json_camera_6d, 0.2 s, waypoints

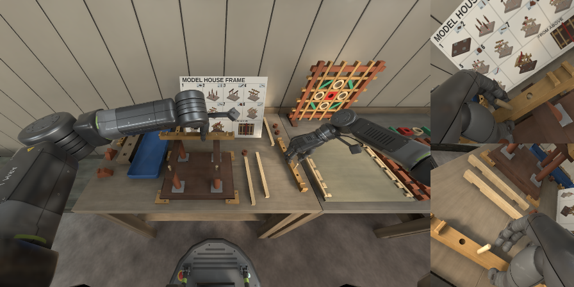R 348 70 628, 0 66 75, -100 6 -5, 33, tips 15 23 124, 24 71 125, 6 71 125, -10 40 66, -21 39 60. L -44 -32 546, -3 64 77, 0 77 -64, 17, tips 15 -30 125, 24 -63 125, 7 -63 125, -11 -43 56, -22 -42 51. Base. Head 0 45. Camera 1349, 0 -66 -75
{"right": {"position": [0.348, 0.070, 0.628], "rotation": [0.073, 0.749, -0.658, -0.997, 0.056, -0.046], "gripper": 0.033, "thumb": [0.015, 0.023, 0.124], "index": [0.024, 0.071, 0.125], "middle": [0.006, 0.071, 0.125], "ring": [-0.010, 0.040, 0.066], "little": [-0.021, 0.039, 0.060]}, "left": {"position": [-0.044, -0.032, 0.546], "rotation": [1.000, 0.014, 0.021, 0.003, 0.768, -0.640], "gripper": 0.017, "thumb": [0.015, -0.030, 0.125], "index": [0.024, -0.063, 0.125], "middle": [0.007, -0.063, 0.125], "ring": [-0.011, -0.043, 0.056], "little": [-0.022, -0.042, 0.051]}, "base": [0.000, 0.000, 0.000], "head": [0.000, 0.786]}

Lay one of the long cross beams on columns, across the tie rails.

{"right": {"position": [0.348, 0.070, 0.628], "rotation": [0.073, 0.750, -0.657, -0.997, 0.057, -0.045], "gripper": 0.033, "thumb": [0.015, 0.023, 0.124], "index": [0.024, 0.071, 0.125], "middle": [0.006, 0.071, 0.125], "ring": [-0.010, 0.040, 0.065], "little": [-0.022, 0.039, 0.060]}, "left": {"position": [-0.044, -0.032, 0.546], "rotation": [1.000, 0.015, 0.021, 0.003, 0.768, -0.640], "gripper": 0.019, "thumb": [0.015, -0.029, 0.125], "index": [0.024, -0.064, 0.125], "middle": [0.007, -0.064, 0.125], "ring": [-0.011, -0.043, 0.056], "little": [-0.021, -0.041, 0.051]}, "base": [0.000, 0.000, 0.000], "head": [-0.001, 0.783]}
